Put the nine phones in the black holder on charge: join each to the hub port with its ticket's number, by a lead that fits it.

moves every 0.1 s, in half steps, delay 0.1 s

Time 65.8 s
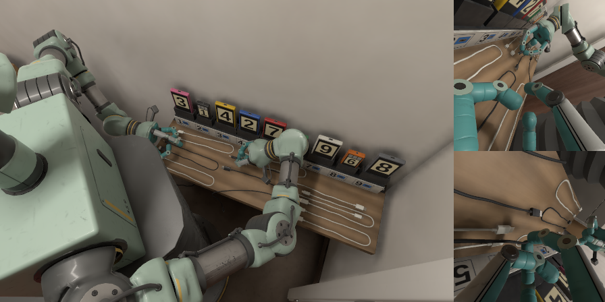C561 R500712360435574518430433525013t500528600i508501641m492501641e517656283 L448701370594516470512402486010t500499647i516491609m483490608e360637418

hold
hold
hold
hold
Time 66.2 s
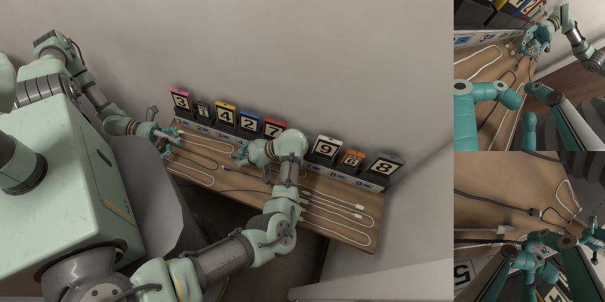C561 R500712360435574518430433525013t500528599i508501641m492501641e517656283 L448701370594516470512402486010t500499647i516491609m483490608e360637418

hold
hold
hold
hold
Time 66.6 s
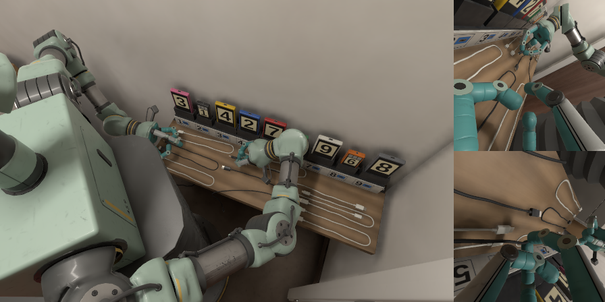C561 R500712360435574518430433525013t500528600i508501641m492501641e517656283 L448701370594516470512402486010t500499647i516491609m483490608e360637418

hold
hold
hold
hold
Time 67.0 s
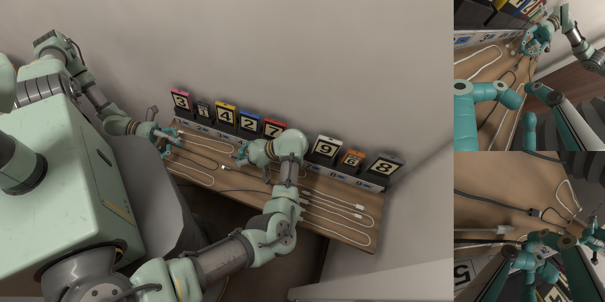C561 R500712360435574518430433525013t500528599i508501641m492501641e517656283 L448701370594516470512402486010t500499647i516491609m483490608e360637418

hold
R497500499
R495504498
R489510501
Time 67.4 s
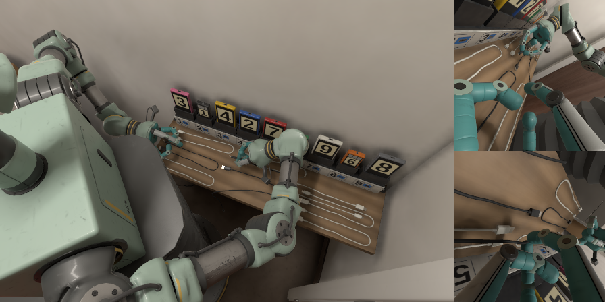C561 R500712360435574518430433525013t500528599i508501641m492501641e516656283 L448701370594516470512402486010t500499647i516491609m483490608e360637418

R484516503503500501500
R480520505
R478524504
R481524502501500502500
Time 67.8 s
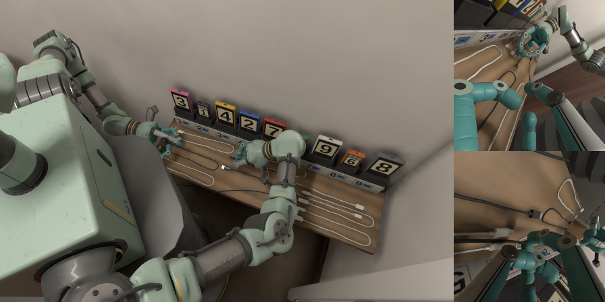C561 R498715361435573519431432524013t500528600i508501641m492501641e514658284 L448701370594516470512402486010t500499647i516491609m483490608e360637418

R483524502
R489520501
R494516501
R497510499
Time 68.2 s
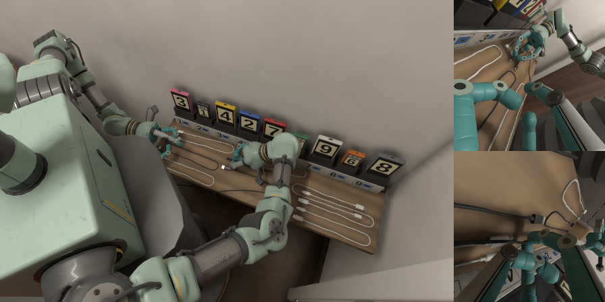C561 R496719362434573519431431524013t500528599i508501641m492501641e512660286 L448701370594516470512402486010t500499647i516491609m483490608e360637418

hold
hold
R498498496
R498498496
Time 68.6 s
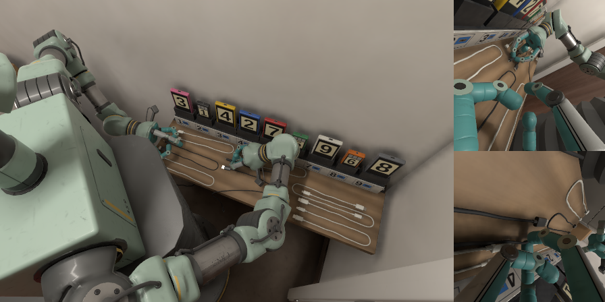C561 R496720362434573519431431524013t500528600i508501641m492501641e511660286 L448701370594516470512402486010t500499647i516491609m483490608e360637418

hold
hold
Ri506503499m494503499
hold
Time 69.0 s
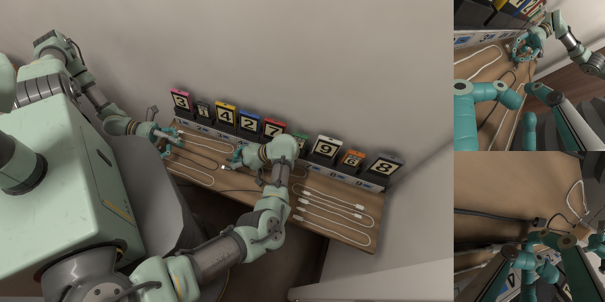C561 R495720362434573519431431524013t500528599i508501641m492501641e511660286 L448701370594516470512402486010t500499647i516491609m483490608e360637418

Ri506503499m494503499
Rt500500501i508505502m492506503
Ri507506505m492507505
Rt500500502i503505504m497505504
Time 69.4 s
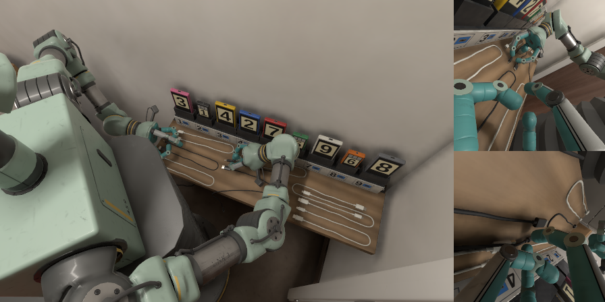C561 R495720362434573519431431524025t500528600i516506641m484506642e511660286 L448701370594516470512402486010t500499647i516491609m483490608e360637418

Rt500500501i500503503m499503503
Rt500500498i500502502m500501502
Rm500501502
hold
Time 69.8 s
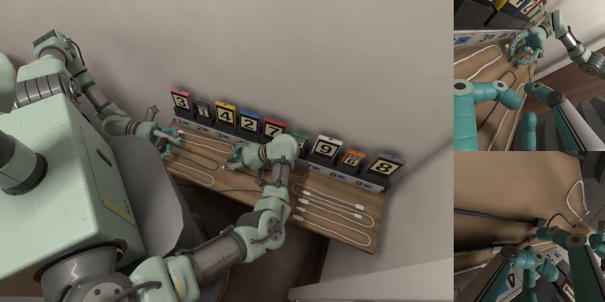C561 R496720362434573519431431524030t500528600i518510646m481510646e511660286 L448701370594516470512402486010t500499647i516491609m483490608e360637418

Ri500500501
hold
Rt500500501
hold
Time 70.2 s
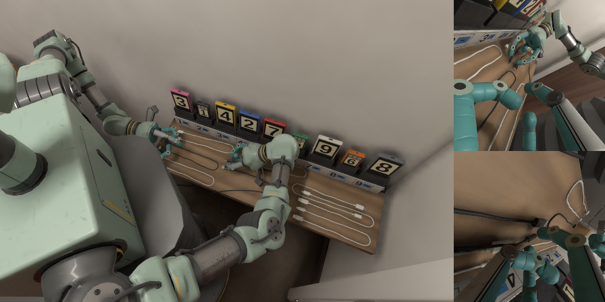C561 R496720362434573519431431524031t500528599i518511647m481511647e511660286 L448701370594516470512402486010t500499647i516491609m483490608e360637418

R499494498t500500502
R498490496t500500502
R498482496t500500503
R498470492t500500502
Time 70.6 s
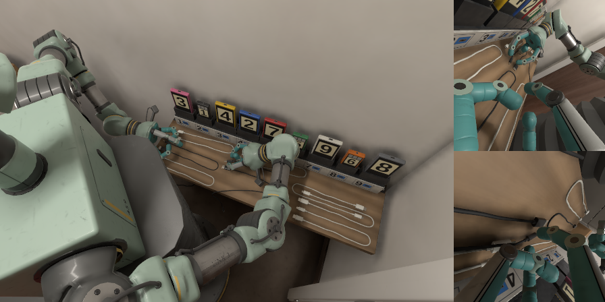C561 R495720362434573519431431524031t500528601i518511647m481511647e512660286 L448701370594516470512402486010t500499647i516491609m483490608e360637418

R498458487
R499444479
R497438470501500502500
R497434461
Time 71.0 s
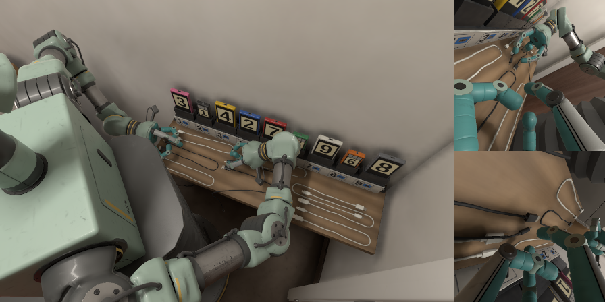C561 R495713360434573519431432524031t500528603i518511647m481511647e516659281 L448701370594516470512402486010t500499647i516491609m483490608e360637418

R495438462
R495450467
R495466476
hold
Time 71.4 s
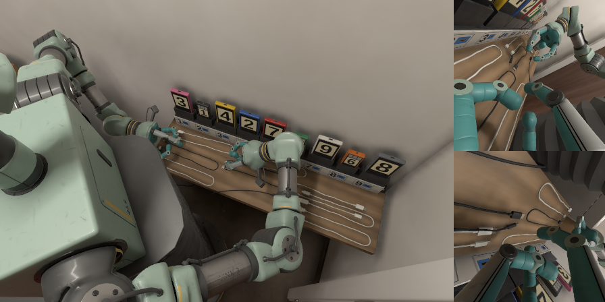C561 R495704355434572519432431524031t500528603i518511647m481511647e520657274 L448701370594516470512402486010t500499647i516491609m483490608e360637418

hold
hold
hold
hold
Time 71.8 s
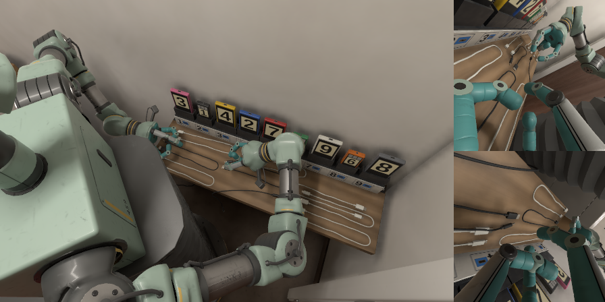C561 R495703354433572519432431524031t500528603i518511647m481511647e521656273 L448701370594516470512402486010t500499647i516491609m483490608e360637418

R503496496499504498500
R504496494496510497500
R507496492493520495500
R510496489488530493500e515490471
R513498485485538492500
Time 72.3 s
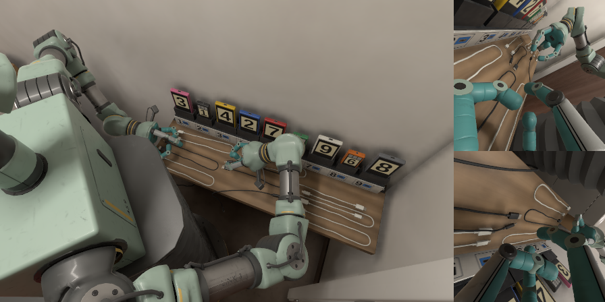C561 R496703353437575522433434533031t500528603i518511647m481511647e522656270 L448701370594516470512402486010t500499647i516491609m483490608e360637418

R515496484484542490500
R515498484482544491500
R515498484482546491500
R513498485482546491500
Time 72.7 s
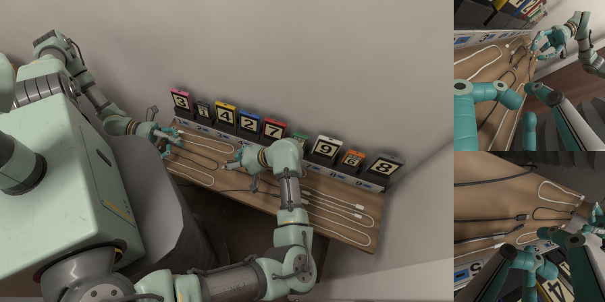C561 R499703351448580528440441554031t500528603i518511647m481511647e525654264 L448701370594516470512402486010t500499647i516491609m483490608e360637418

R515498484482546491500
R515496484484546490500
R515496484483546488500
R515498486483544488500
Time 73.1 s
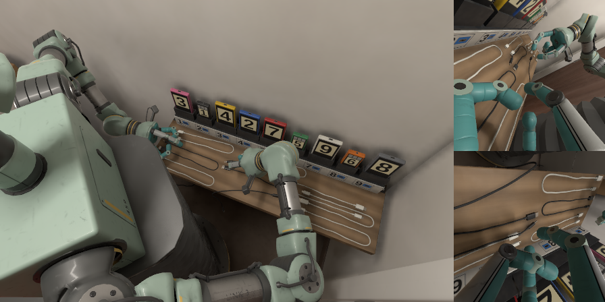C561 R502703349460586532453451574031t500528603i518511647m481511647e527652260 L448701370594516470512402486010t500499647i516491609m483490608e360637418

R515498486481544489500
R515498486482546491500
R515496486482546491500
R514498487482546491500
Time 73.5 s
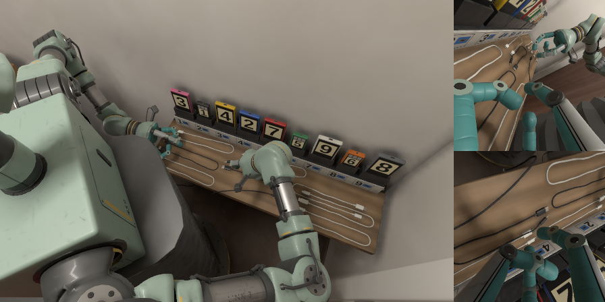C561 R505704347474591532471461588031t500528603i518511647m481511647e530649259 L448701370594516470512402486010t500499647i516491609m483490608e360637418

R515498486481546489500
R515498486481546489500
R514498487481546489500
R514498487481546489500
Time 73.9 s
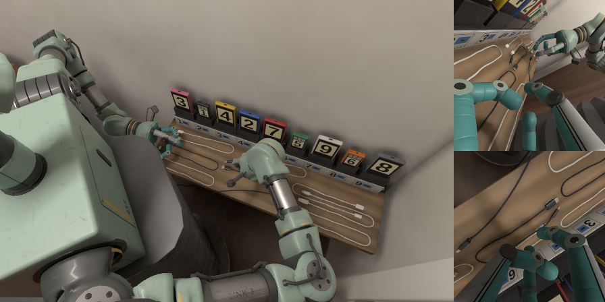C561 R508704345487595527493472596031t500528603i518511647m481511647e531645261 L448701370594516470512402486010t500499647i516491609m483490608e360637418

R514498487482546491500
R515498486484546490500
R515498486484546490500
R516498488483546493500
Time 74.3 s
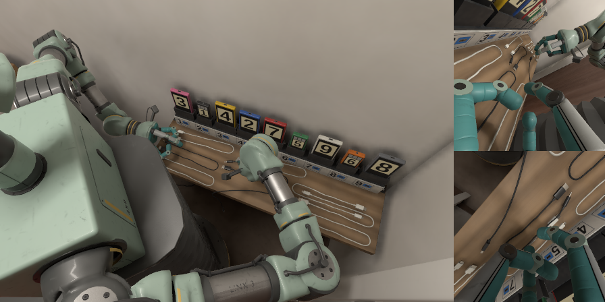C561 R511704343498598520517481597031t500528603i518511647m481511647e532641265 L448701370594516470512402486010t500499647i516491609m483490608e360637418

R516500488485546496500
R520502486486546502500
R519506484488546508500e499498507
R519506484492548511500
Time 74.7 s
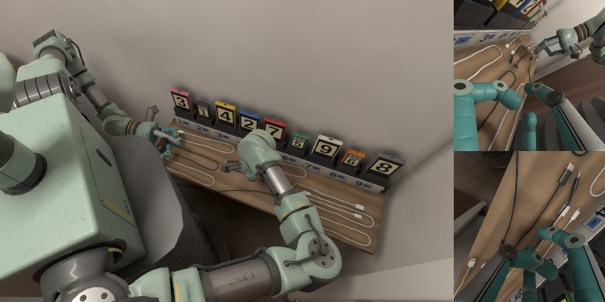C561 R514705341502599511541489591031t500528603i518511647m481511647e533638268 L448701370594516470512402486010t500499647i516491609m483490608e360637418

R519506484493548512500
R519506484493548512500
R519506484493548512500
R519508484493548512500
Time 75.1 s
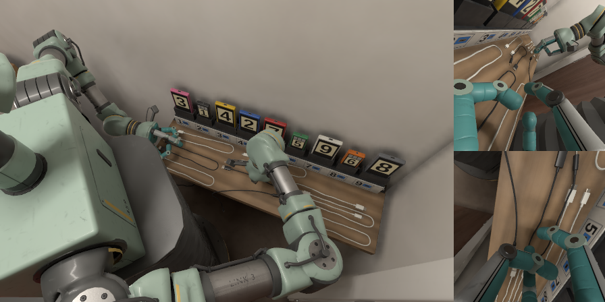C561 R517706339497600507564496576031t500528603i518511647m481511647e533638267 L448701370594516470512402486010t500499647i516491609m483490608e360637418

R521508483493548512500
R522508485493548512500
R522508485493548512500
R521508483493548512500
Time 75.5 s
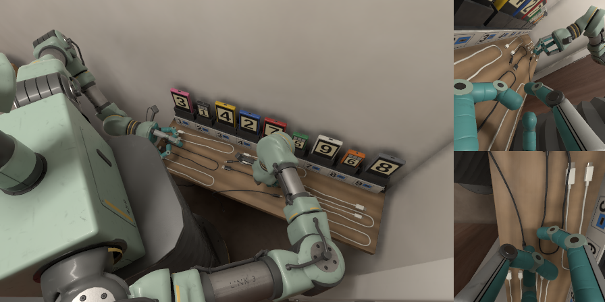C561 R520708337492600504582505556031t500528603i518511647m481511647e533637266 L448701370594516470512402486010t500499647i516491609m483490608e360637418

R519506484493548512500
R521506483493546512500
R519506484493546512500
R519508484493548512500
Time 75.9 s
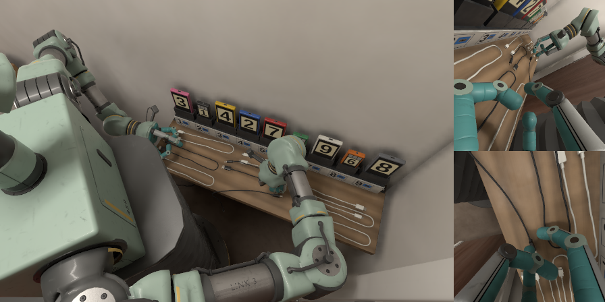C561 R523710335486599502594513533031t500528603i518511647m481511647e534637264 L448701370594516470512402486010t500499647i516491609m483490608e360637418

R519508484493548512500
R519508484493548512500
R521508483493548512500
R519508484494546512500
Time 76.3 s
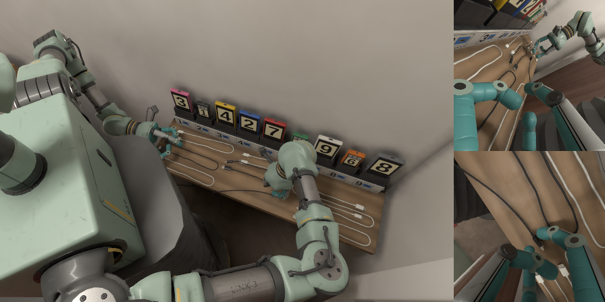C561 R526711332479598503598521506031t500528603i518511647m481511647e534637262 L448701370594516470512402486010t500499647i516491609m483490608e360637418

R517506485494542512500
R514504489495534509500
R511502490496524506500
hold
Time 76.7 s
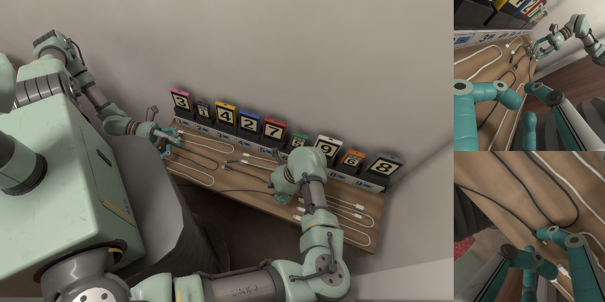C561 R529712331475597505595526485031t500528603i518511647m481511647e534637260 L448701370594516470512402486010t500499647i516491609m483490608e360637418

hold
R500498496500502500500
hold
hold
hold
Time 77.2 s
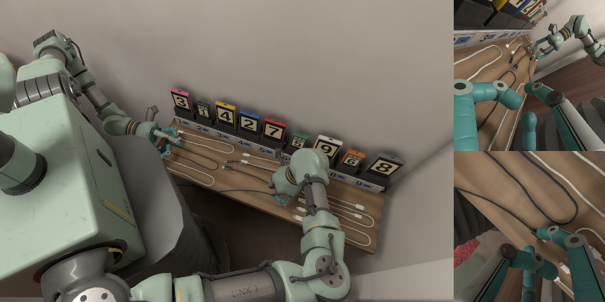C561 R529713330474596505595526482031t500528603i518511647m481511647e534637260 L448701370594516470512402486010t500499647i516491609m483490608e360637418

R499502498
R499506498500502500500t500500499
R501516497500506500500
R503524496500508500500
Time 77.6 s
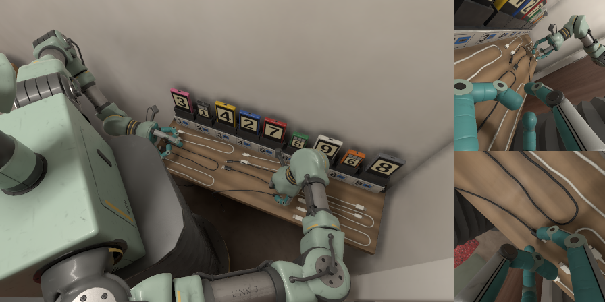C561 R529713330474596505595526481031t500528602i518511647m481511647e534638260 L448701370594516470512402486010t500499647i516491609m483490608e360637418

R503528496500508500500
R503528496500506500500t500500501
R501522497502504499500
R501518497
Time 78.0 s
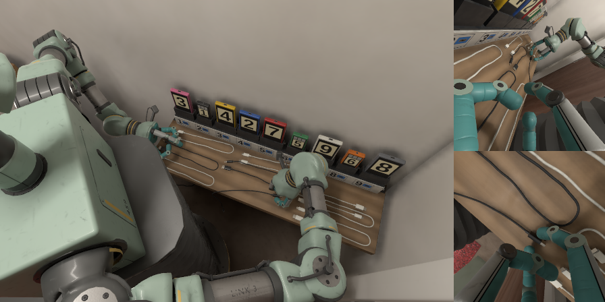C561 R530718330474596506594526478031t500528602i518511647m481511647e533641260 L448701370594516470512402486010t500499647i516491609m483490608e360637418

R499512498t500500499
hold
hold
Rt500500501
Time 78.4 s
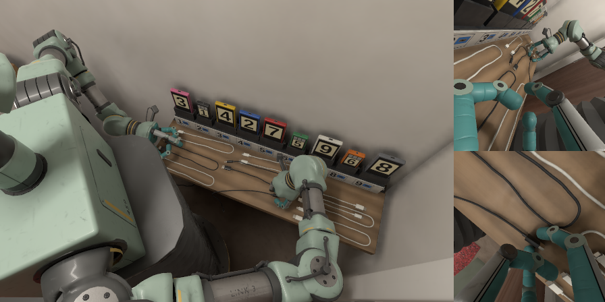C561 R530720330475597507594526477031t500528602i518510647m482510647e533642260 L448701370594516470512402486010t500499647i516491609m483490608e360637418

Rm501500500
Rm501501500
hold
Rt500500499i500501500m501501500
Ri495497499m505498499
Ri494497498m506497498
